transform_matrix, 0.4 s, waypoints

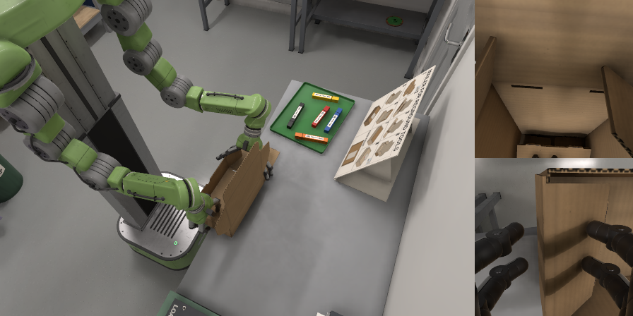R 443 -125 857, 0 18 -98, 3 98 18, 54, tips 19 -33 147, 18 36 147, -18 34 146, -18 -34 146. L 461 114 816, -3 -52 -86, 100 -3 -2, 126, tips 18 101 127, 18 -98 131, -18 -104 127, -18 101 129. Base. Camera 816 -459 1900, -31 47 -83, 90 44 -9
right matrix: -1.000 0.026 0.003 0.443 0.026 0.984 0.178 -0.125 0.002 0.178 -0.984 0.857; gripper: 0.054; thumb: 0.019 -0.033 0.147; index: 0.018 0.036 0.147; middle: -0.018 0.034 0.146; ring: -0.018 -0.034 0.146
left matrix: 0.015 0.999 -0.028 0.461 0.856 -0.027 -0.515 0.114 -0.516 -0.016 -0.856 0.816; gripper: 0.126; thumb: 0.018 0.101 0.127; index: 0.018 -0.098 0.131; middle: -0.018 -0.104 0.127; ring: -0.018 0.101 0.129
base: 0.000 0.000 0.000

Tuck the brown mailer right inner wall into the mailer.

right matrix: -1.000 0.026 0.006 0.443 0.026 0.984 0.177 -0.127 -0.001 0.177 -0.984 0.841; gripper: 0.045; thumb: 0.019 -0.024 0.147; index: 0.018 0.035 0.147; middle: -0.018 0.035 0.147; ring: -0.018 -0.025 0.147
left matrix: 0.014 0.999 -0.030 0.461 0.857 -0.028 -0.514 0.114 -0.515 -0.018 -0.857 0.816; thumb: 0.018 0.100 0.127; index: 0.018 -0.104 0.127; middle: -0.018 -0.103 0.129; ring: -0.018 0.103 0.129
